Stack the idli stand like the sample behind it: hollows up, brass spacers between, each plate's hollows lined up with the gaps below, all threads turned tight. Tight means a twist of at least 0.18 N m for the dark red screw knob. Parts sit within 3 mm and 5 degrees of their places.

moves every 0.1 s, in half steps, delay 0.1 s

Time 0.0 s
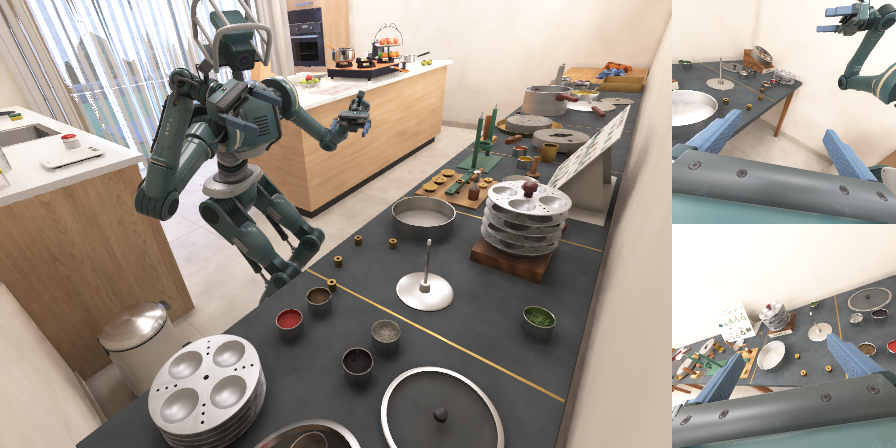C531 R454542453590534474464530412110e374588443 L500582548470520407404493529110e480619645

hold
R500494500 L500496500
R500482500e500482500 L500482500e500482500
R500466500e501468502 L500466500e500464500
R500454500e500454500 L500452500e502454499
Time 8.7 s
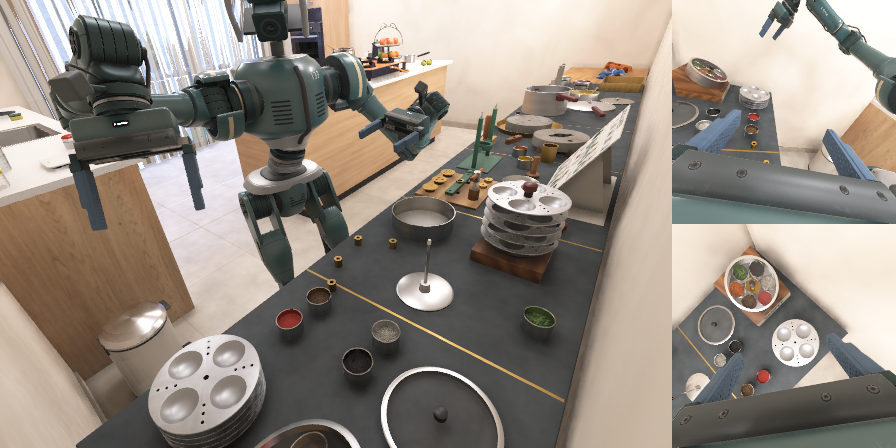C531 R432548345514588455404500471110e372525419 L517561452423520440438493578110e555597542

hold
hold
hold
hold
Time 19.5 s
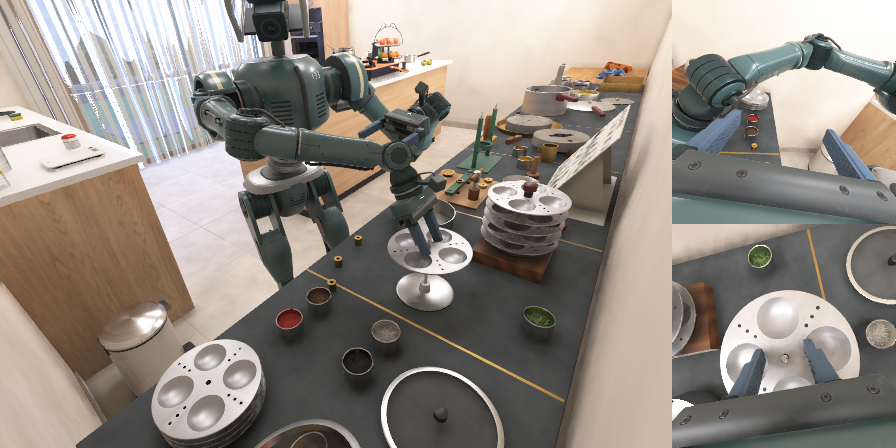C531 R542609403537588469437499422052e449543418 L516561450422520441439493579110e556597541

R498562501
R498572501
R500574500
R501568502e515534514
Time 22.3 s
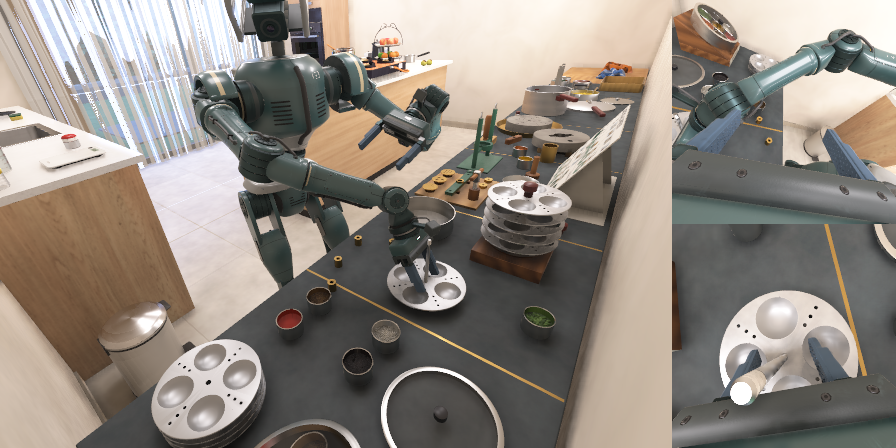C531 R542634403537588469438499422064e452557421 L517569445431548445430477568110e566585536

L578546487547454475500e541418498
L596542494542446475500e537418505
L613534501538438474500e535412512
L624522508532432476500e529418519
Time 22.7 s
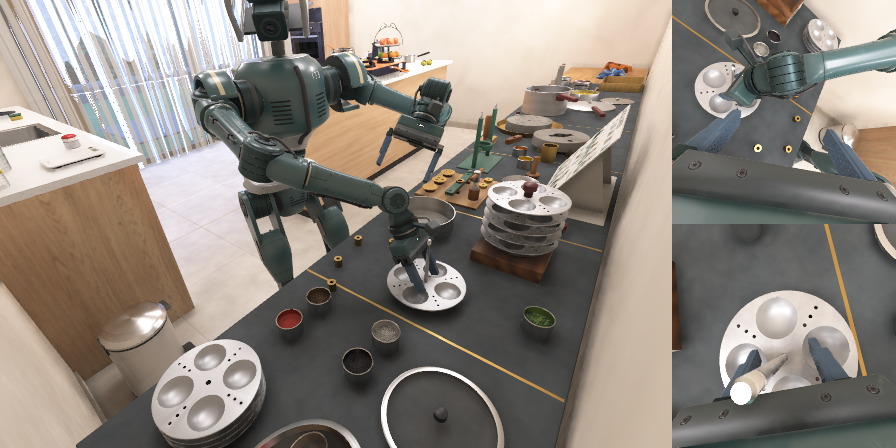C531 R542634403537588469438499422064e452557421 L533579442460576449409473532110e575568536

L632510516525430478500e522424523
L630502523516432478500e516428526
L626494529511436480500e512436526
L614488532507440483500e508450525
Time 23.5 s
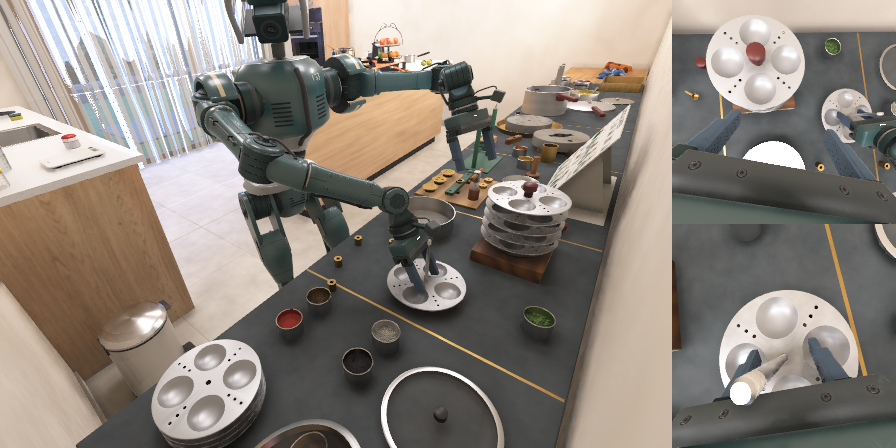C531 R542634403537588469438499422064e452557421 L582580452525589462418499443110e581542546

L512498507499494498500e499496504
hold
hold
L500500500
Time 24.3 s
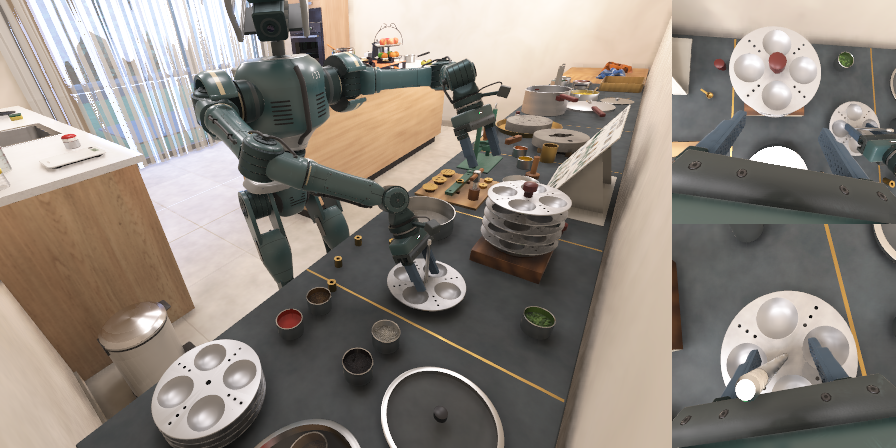C531 R542633403537588469438499422064e452556421 L586579454529588463422500438092e581541548

R495436506 L462530499502524499460
R490414509 L451540498502532499463
R485400513 L445544498500536500500
R481392514 L441548497501538502500
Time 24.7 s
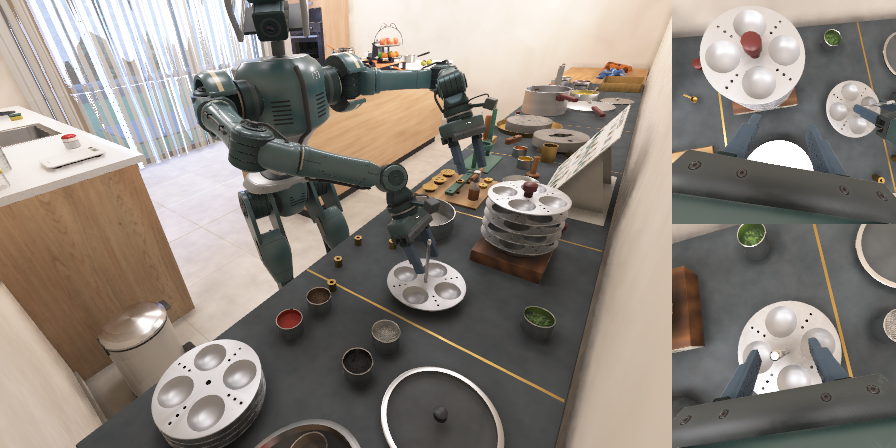C531 R541618404537588469437499422064e449549418 L577586454522589459411501454056e581543549

R481396512 L441548499502538501500
R462422493501506502500e459448483 L439548500502538501500
R439456470502510501512e443462478 L439548500502538499500
R418484452502514499500 L441546497500538500500
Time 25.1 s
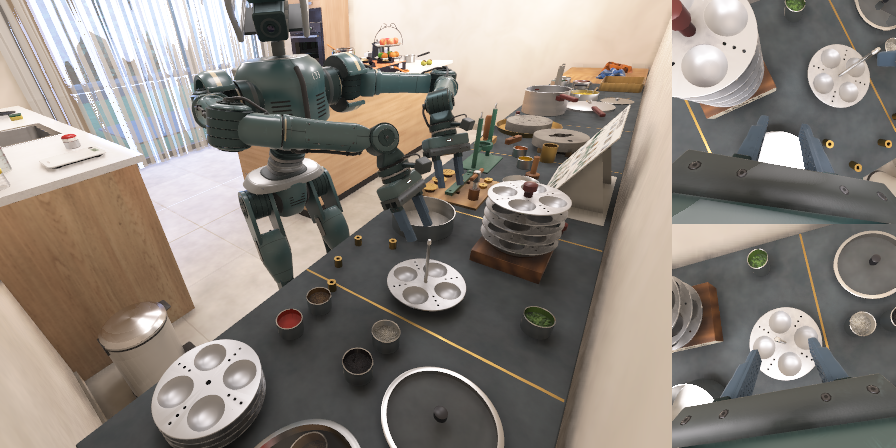C531 R534599404536588468435499424064e442537414 L564596453509589456402501481042e581547550

R408496444500516500500 L439548498501540502500
R405502441500514500500 L440548502502538501500
R405500441500514500500 L442548501502538499500
R405500441501516502500 L442548501502538499500e497516482
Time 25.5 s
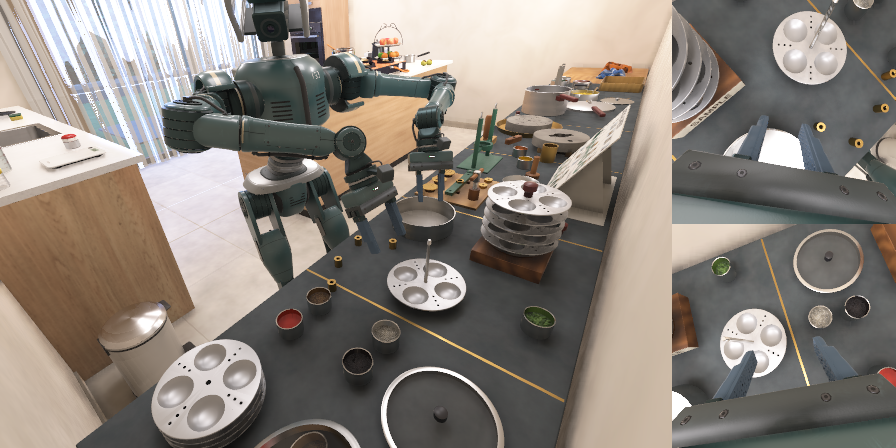C531 R514597392533588465428500431076e425534409 L551606453497590456400501510042e580551548

R405502443501516502500 L440546502502538501500e495516476
R405502441500514500500 L442546501501538502500e495516476
R405500441500514500500 L442548501501538502500
R405500441500516500500 L446550502502538499500
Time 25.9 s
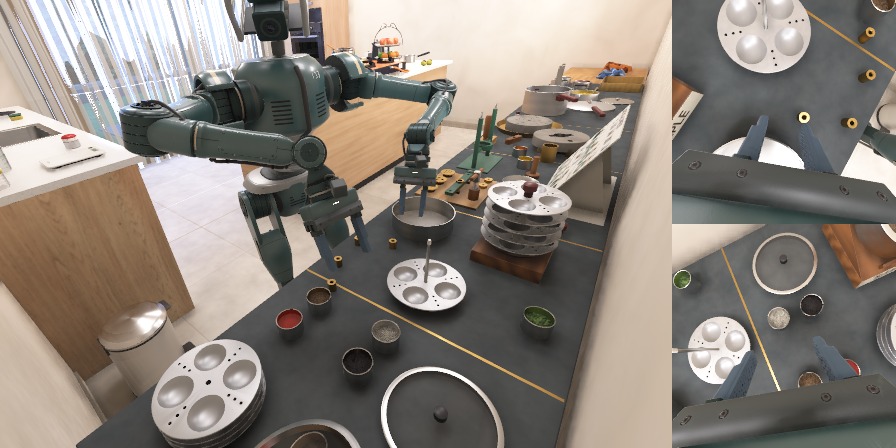C531 R494597380529588462420500440076e407534407 L539617453484590460407501537042e579555543

R405500443501516502500e426500512 L452552502502538499500
R405504443501514502500e433500514 L468550504502534499500
R408508444500514500500e438502517 L486542502500526500500
R408516444500516500500 L497528503500516500500
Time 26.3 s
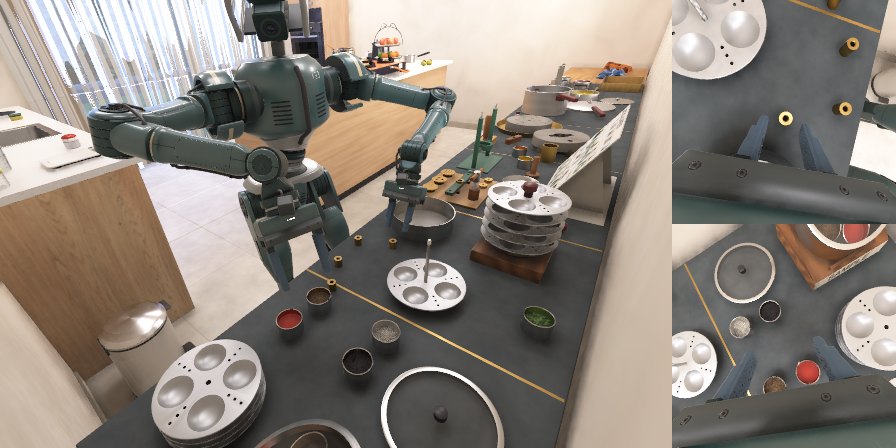C531 R473598367524588459414500449076e391535409 L530627454475591466420500560042e578560538

R410522444500516500500
R410530446500514500500
R411536448500514500500
R413542447500516500500
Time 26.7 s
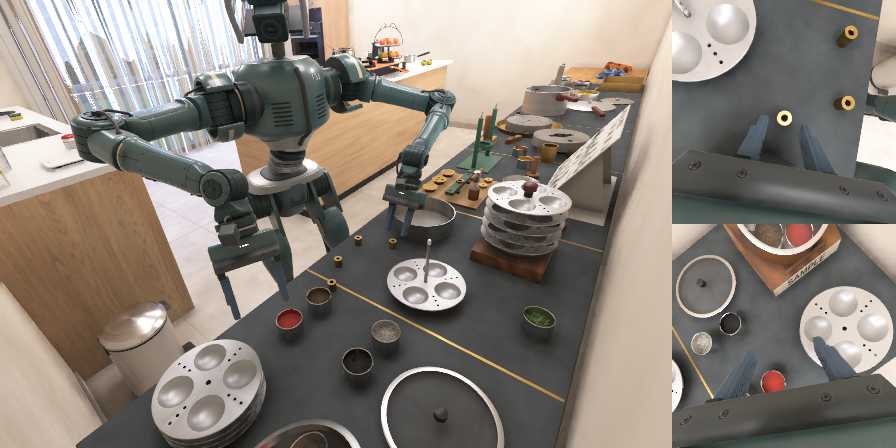C531 R453603356520588457409500458076e379537413 L530630454473591467423500564042e577562537

R415546446498516501500e476510511
R423546454499514502500
R432540460501512502500
R450530471500508500500 L500502500
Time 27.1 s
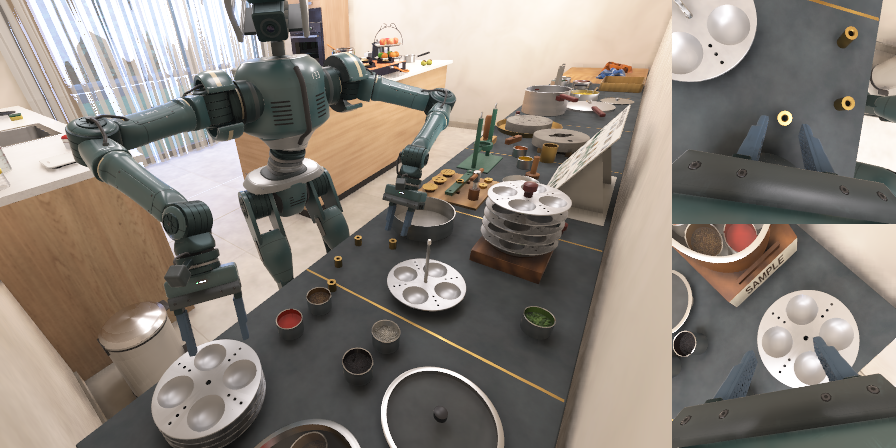C531 R436613345514588455405499468076e374540415 L530630454473591467423500564042e577561537

R469516482500506500500
R485506492
R495502497
hold
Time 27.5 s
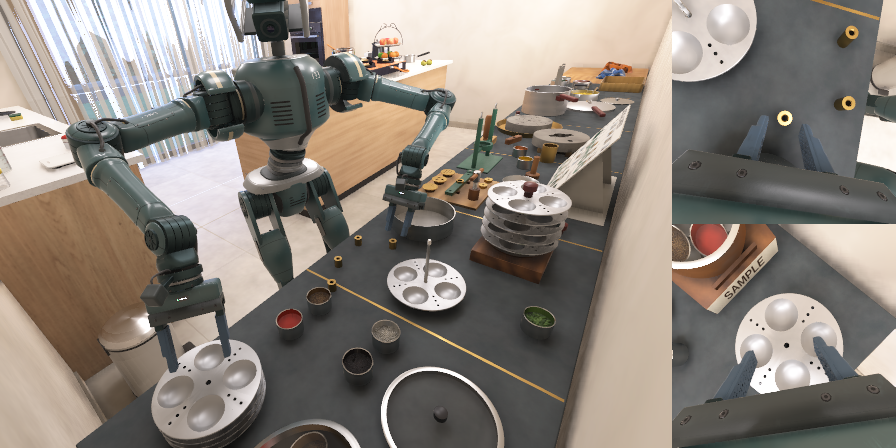C531 R430616342512588455404499472076e372542416 L530630454473591467423500564042e577561537

hold
L490516488
L479530479
L483538484
L494536495
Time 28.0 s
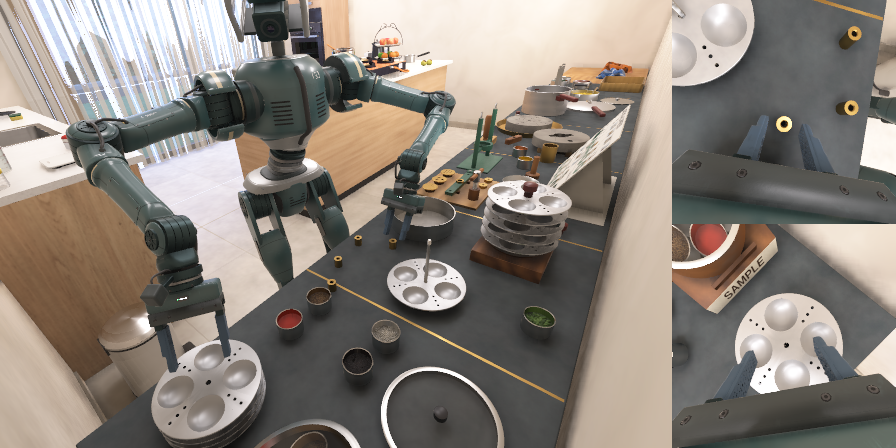C531 R430616342512588455404499472076e372542416 L528633451473591467423500564042e576563534

R500500500 L500528500
L500518500
hold
hold
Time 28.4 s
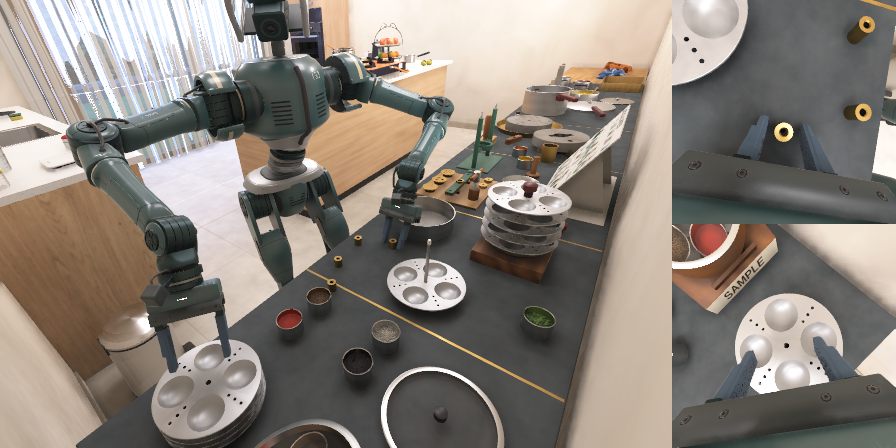C531 R430616342512588455404499472076e372542416 L527639451473591467423500564042e574566532

L501500502500500500460
L501500502500500500460
L500500500500500500463
hold
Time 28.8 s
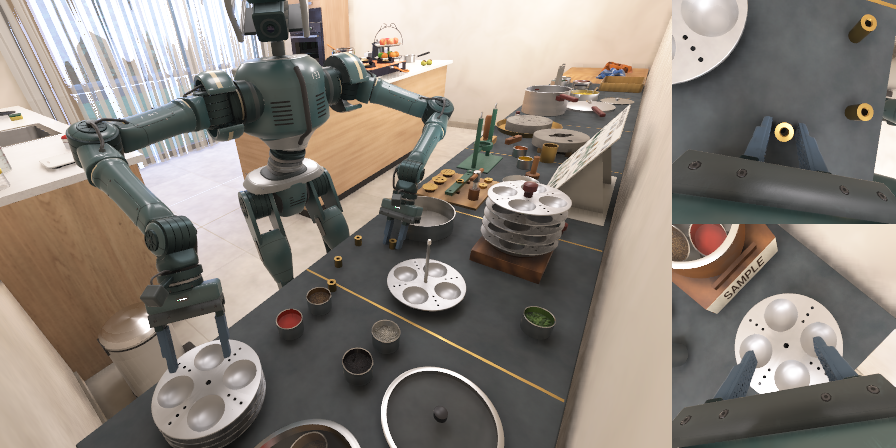C531 R430616342512588455404499472076e372542416 L527639451473591467423500564028e574567533

hold
hold
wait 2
L500480500
L502460499500498500500
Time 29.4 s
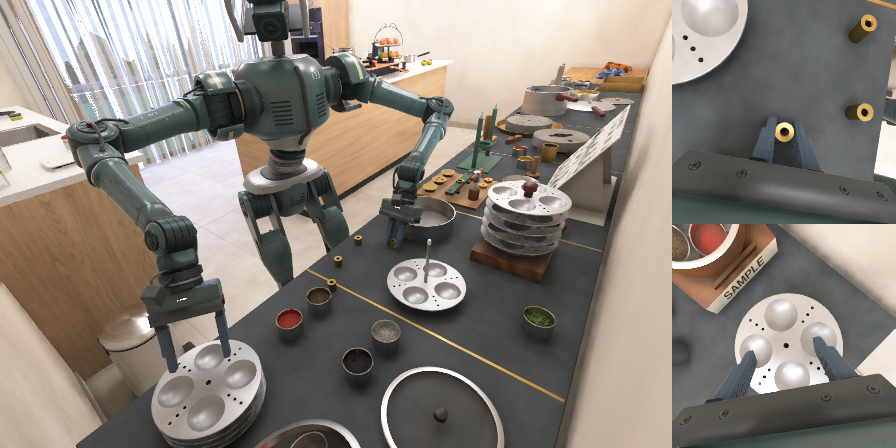C531 R430616342512588455404499472076e372542416 L527639451473591467423500564021e574567532

L502444493500494500500
L502440487500488500500e506472494
L507438475500478500500e504470486
L510440465500468500500
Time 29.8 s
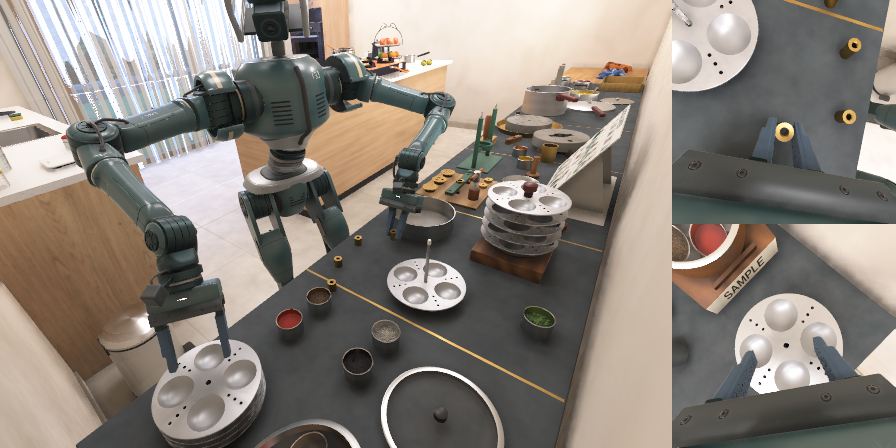C531 R430616342512588455404499472076e372542416 L528629449475591466420500560021e576562533

L511442459500462500500
L512444457500462500500
L515450454500462500500
L517454451500462500500
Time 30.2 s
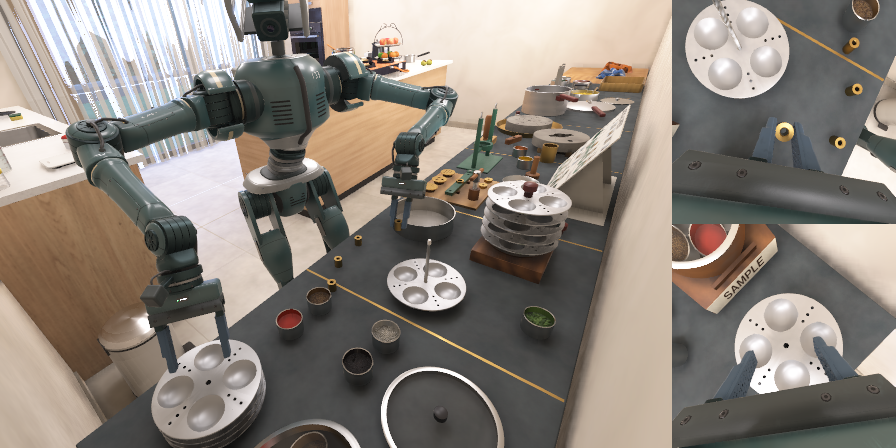C531 R430616342512588455404499472076e373542416 L530616441484591461408500538021e576557528

L515460447500462500500
L516464443500462500500
L517468440499460498500
L519470438499460498500
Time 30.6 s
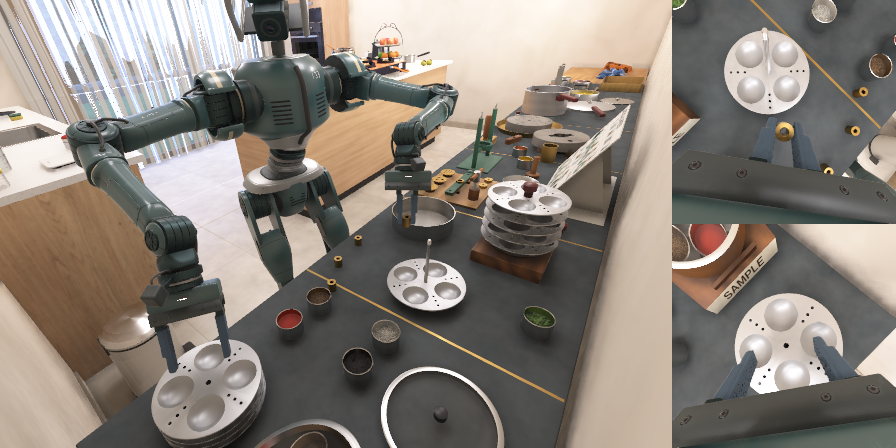C531 R430616342512588455404499472076e373542416 L533608430495591458401500510021e573555519

L519470438499462498500
L519470440498464501500e472478448
L515474445498466501500
L513478454500470500500
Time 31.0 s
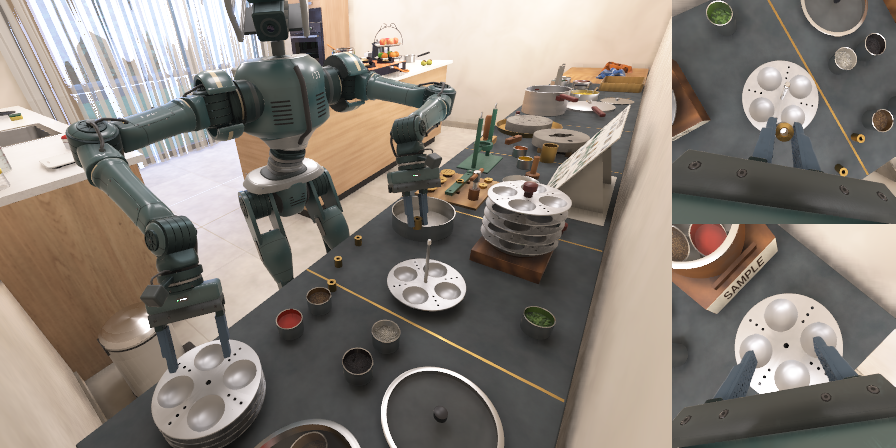C531 R430616342512588455404499472076e373542416 L537601417508591459402500482021e567551507

L509484468499480498500
L507490481499488498500
L503496491
hold
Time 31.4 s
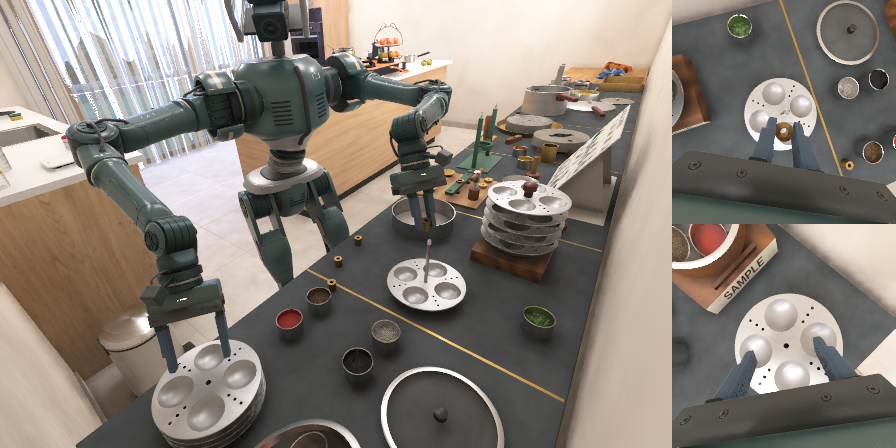C531 R430616342512588455404499472076e372542416 L540598410515591461406500466021e562549500

hold
hold
L502502487
L505504475499498502500
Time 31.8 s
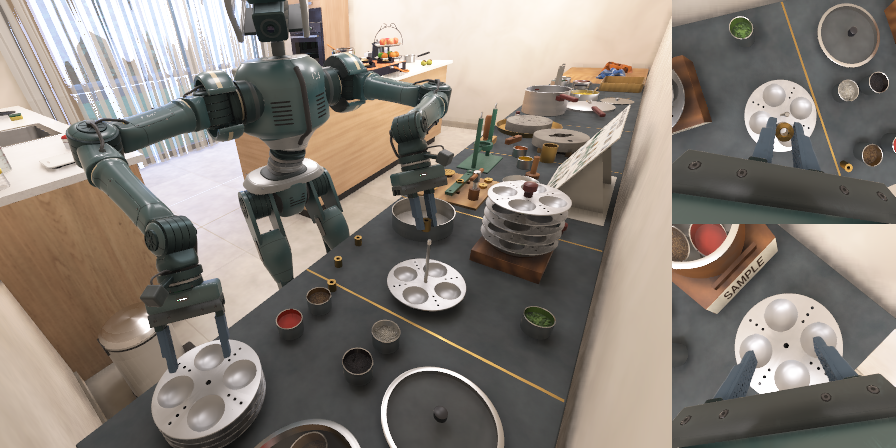C531 R430616342512588455404499472076e372542416 L540598409515591460406500466021e562549500

L506508473
L504510480
L503514489
L501520496
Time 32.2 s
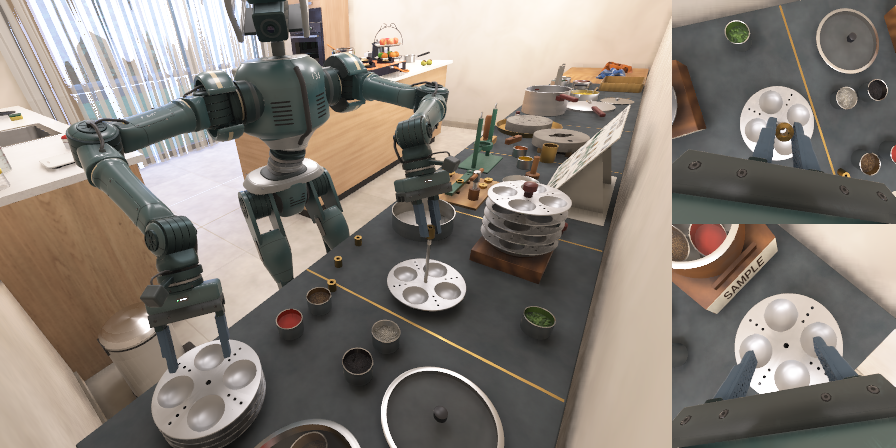C531 R430616342512588455404499472076e372542416 L541599404514591460406499465021e559550497

L500534500
L500550500
L500560500
L498568501
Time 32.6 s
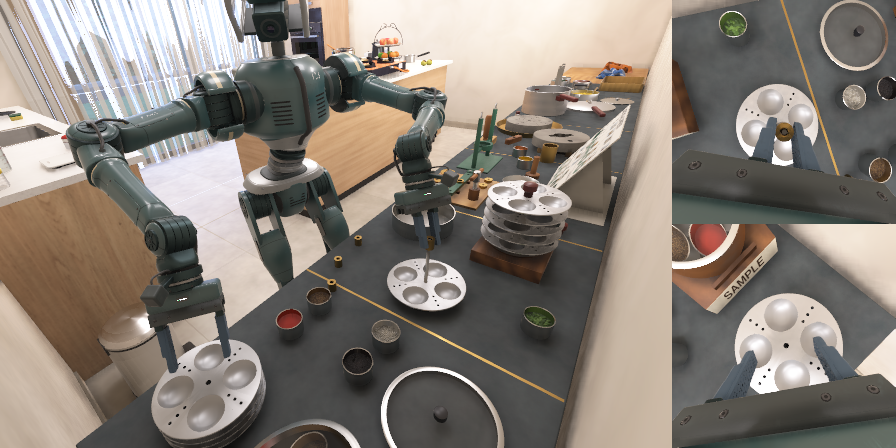C531 R430616342512588455404499472076e372542416 L541608404514591460406499465021e558553496

L500568500
L500568500
L500566500
L498562501
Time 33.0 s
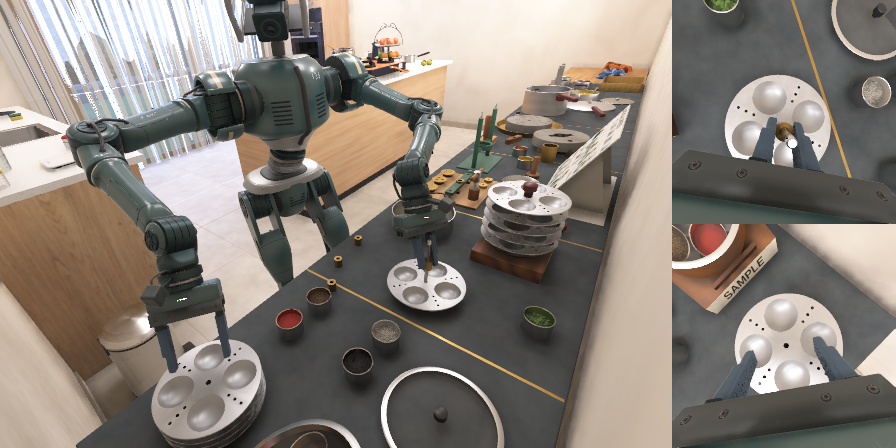C531 R430616342512588455404499472076e372542416 L541623404514591460406499465021e556560496

L500544500
L500526500
L501512502
L500504500500502500515
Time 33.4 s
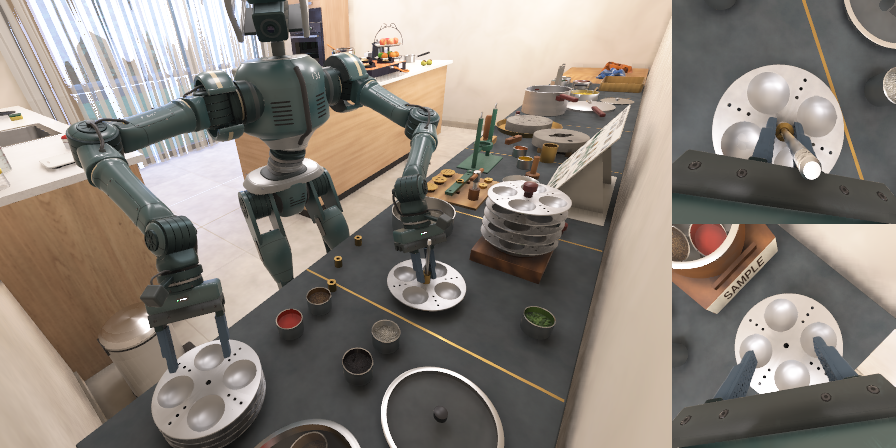C531 R430616342512588455404499472076e372542416 L541631404514591460406499465021e554565496

hold
L500498500
hold
hold
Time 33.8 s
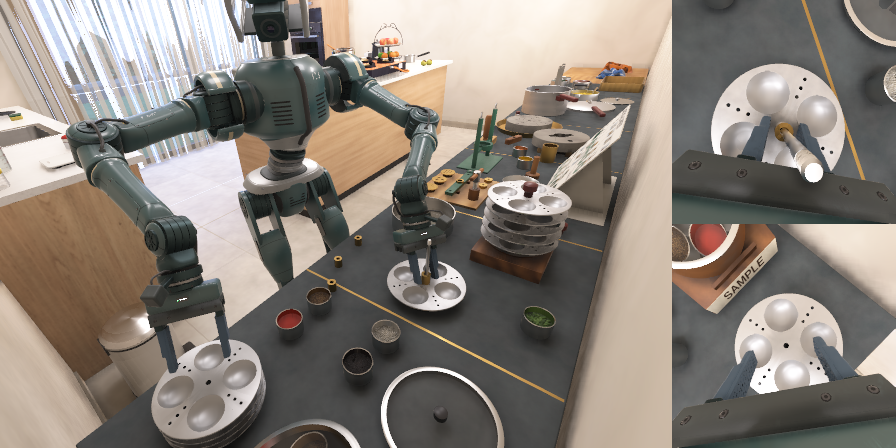C531 R430616342512588455404499472076e372542416 L541631404514591460406499465036e554565496

hold
R500502500500502500500 L498494507
R500504500500506500500 L494486514
L492472523
L491456526
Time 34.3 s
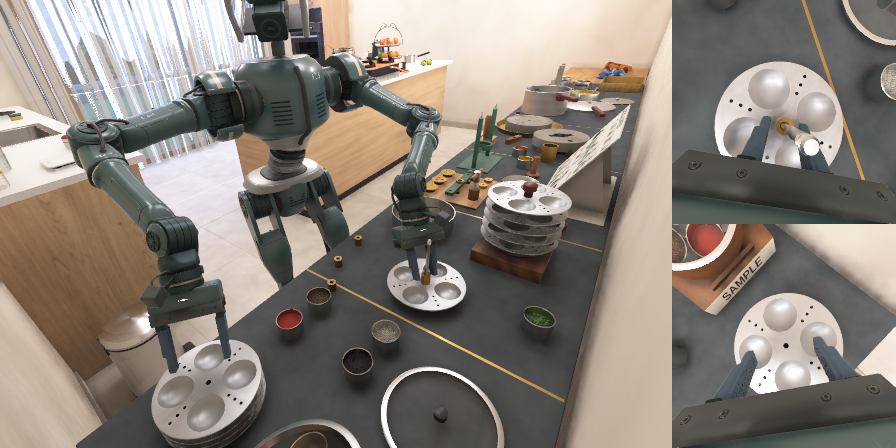C531 R430617342511588454403499474076e373542416 L540630405514591460406499465036e555565497

L494430521
L495408512
L497400509
L493408511
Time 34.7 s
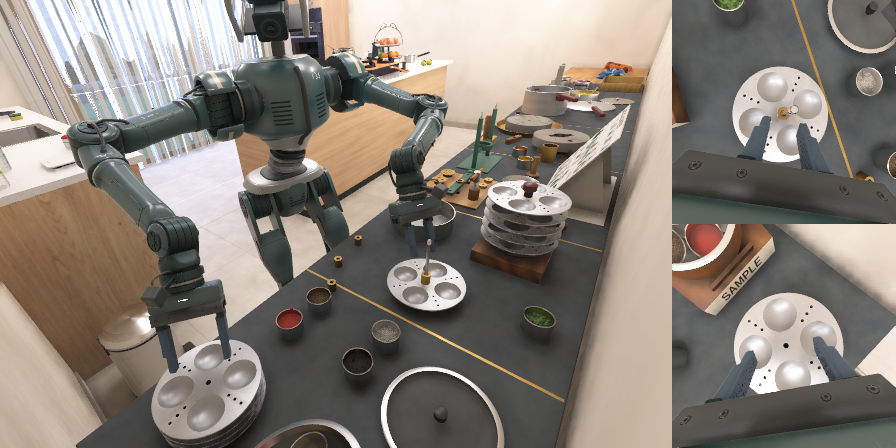C531 R430617342511588454403499474076e373542416 L539613410514590460406499466036e560558500

L484436524501508502500
L474468539500516500506
L463506557500524500500
L452532571500532500500e527510542
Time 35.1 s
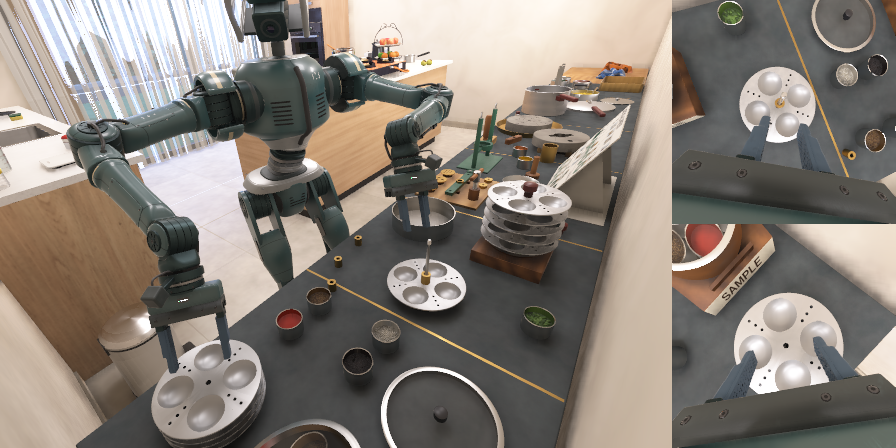C531 R430617342511588454403499474076e373542416 L536602415512590459404499471037e565552504

L448546576500534500500
L447544574501534502500
L451542571502532501500
L458536563502528499500
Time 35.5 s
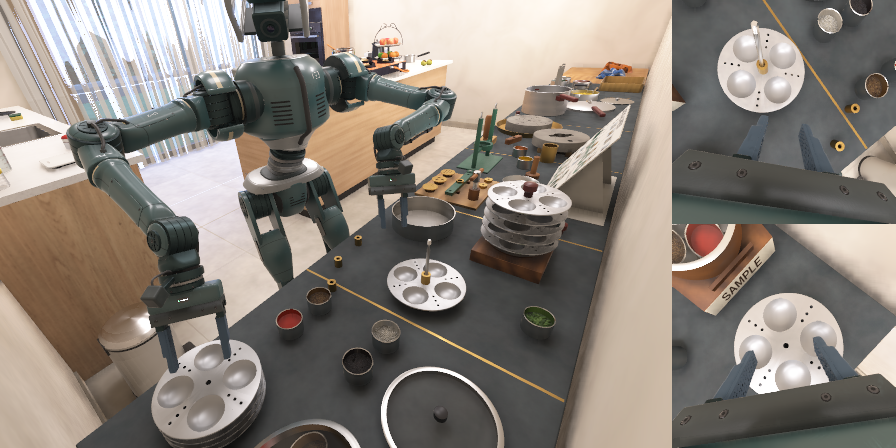C531 R430617342511588454403499474076e373542416 L524610432500590457400499498042e570556513

L470528545500520500500
L481518529501514502500
L490508514
hold
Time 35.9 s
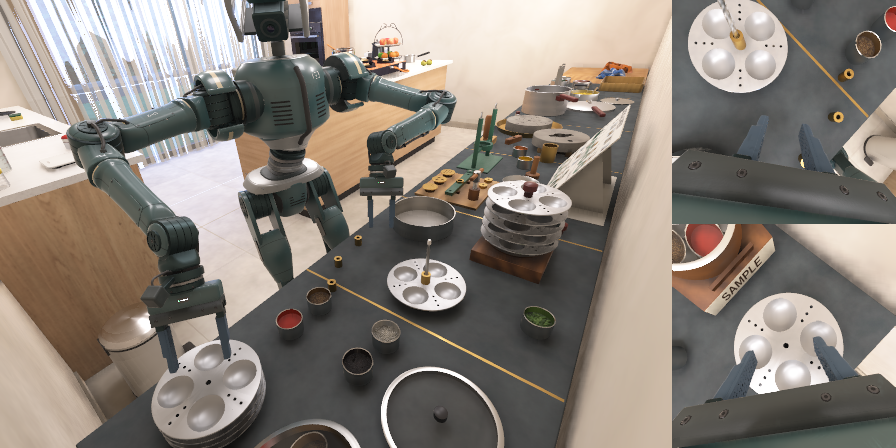C531 R430617342511588454403499474076e373542416 L518616441494590458401499511042e572559519

hold
hold
R504522486
R508544472
R506550477
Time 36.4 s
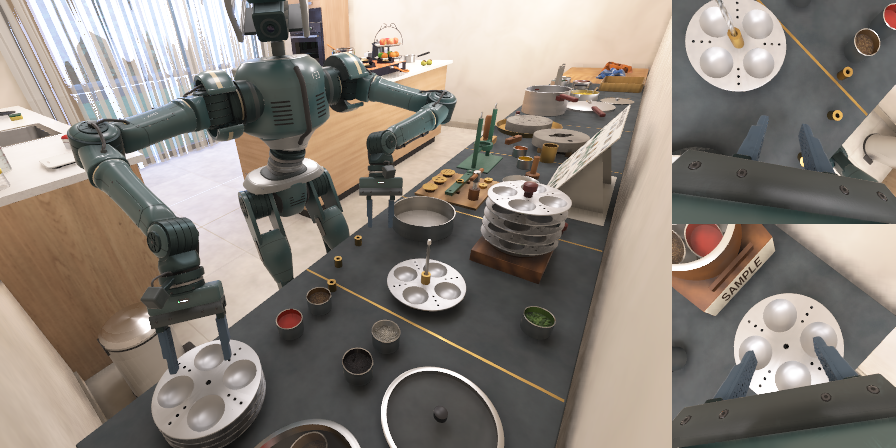C531 R430618341511588454403499474076e374543415 L517616441494590458401499511042e572559519

R502538491
R500526500
R498516501
R500508500
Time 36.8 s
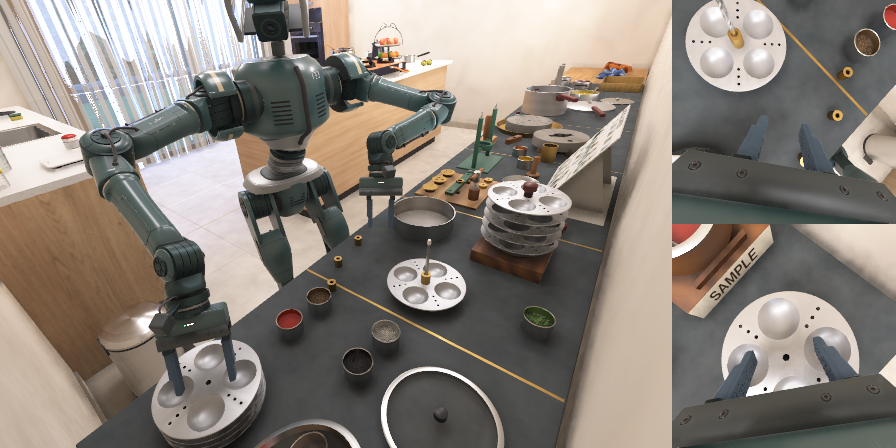C531 R431627338511588454403499474076e379546413 L517616441494591458401499511042e572559519

hold
hold
R501500502500500500460
R500500500500500500460
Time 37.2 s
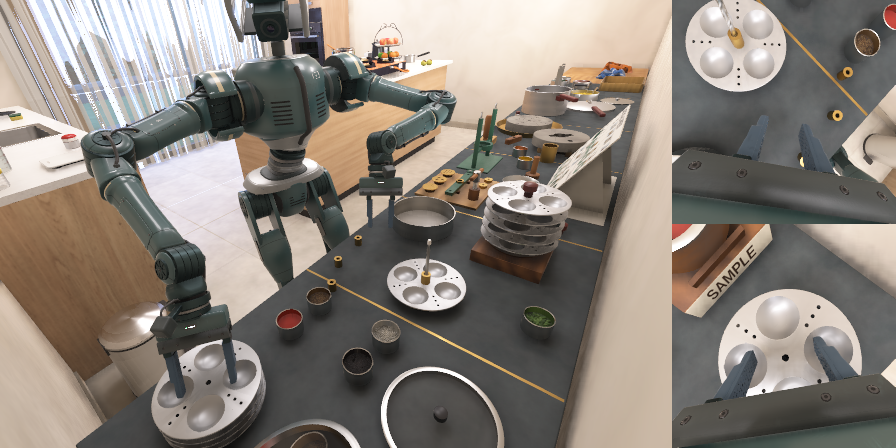C531 R431628338511588454403499474076e379547413 L517616441494591458401499511042e572559519

R500500500500500500460
R500502500500500500460
R498506501500500500460
R498508501500500500490
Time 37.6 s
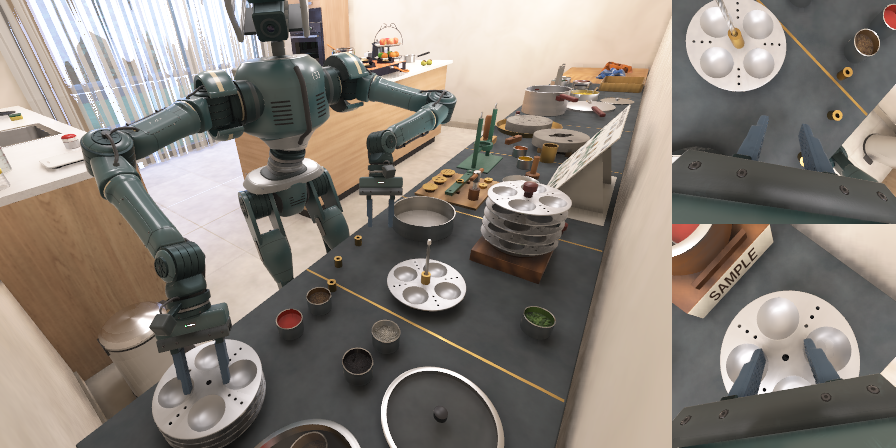C531 R431627338511588454403499474052e379546413 L517616441494590458401499511042e572559519

R498508501500500500490
R498508501500500500490
hold
hold
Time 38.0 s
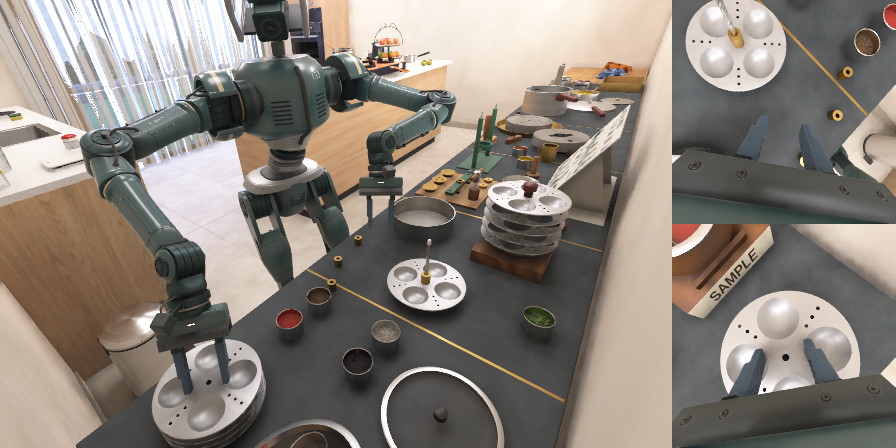C531 R431627338511588453403499474052e379546413 L517616441494590458401499511042e572559519

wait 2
R498498501
R498484501
R502458501
R510438505500498500500
R532432517500488500500e490472503
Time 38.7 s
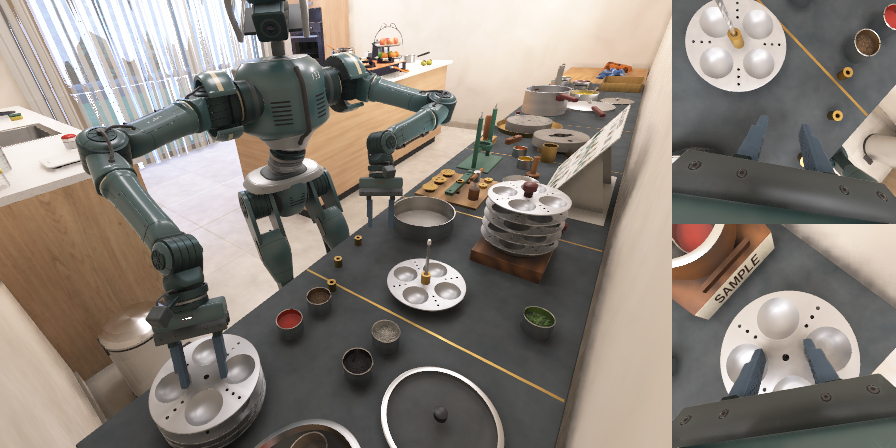C531 R431621338511588454403499474052e377545414 L517616441494591458401499511042e572559519

R552436528500478500500e498474499
R570438539500470500500e506476498
R580440545500468500500
R583442546500468500500
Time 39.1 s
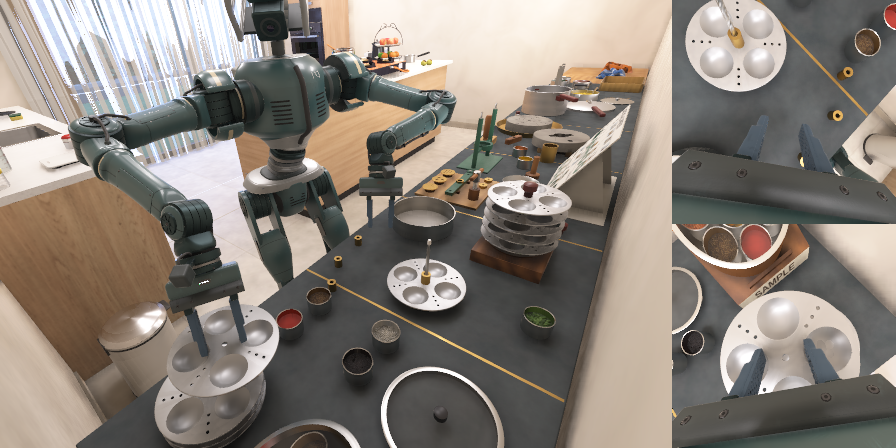C531 R443608345519588456409499458052e376540414 L517616441494591458401499511042e572559519

R583446548502466499500
R585454547502466499500
R586460549500466500500
R588466551499466498500
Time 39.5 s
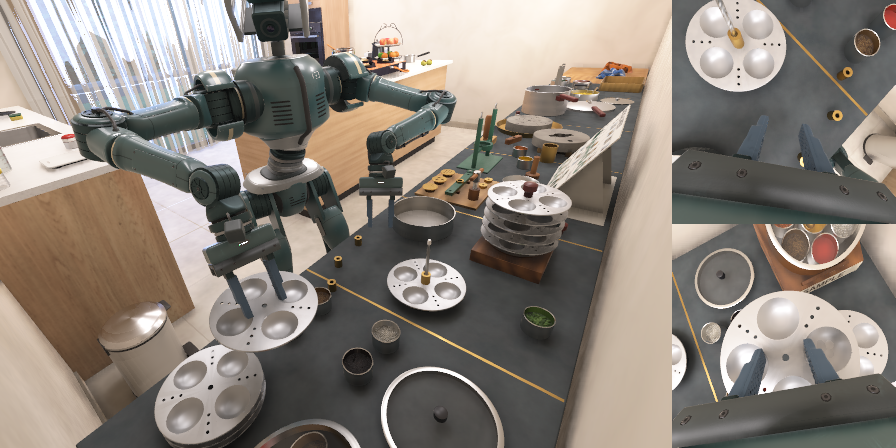C531 R461597355529588463422499437052e380536413 L517616441494591458401499511042e572559519

R591474552500468500500e544484487
R593482553500468500500e550484487
R594490555500466500500
R594496555500466500500
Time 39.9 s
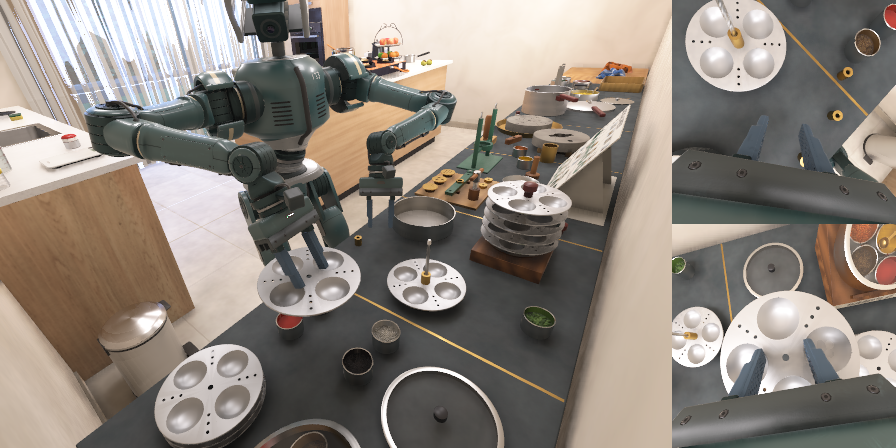C531 R481592366537588471440499420052e390534410 L517616441494591458401499511042e572559519

R594498555500468500500
R595498557499468498500
R595500557501468498500
R595498557502466499500e577502498
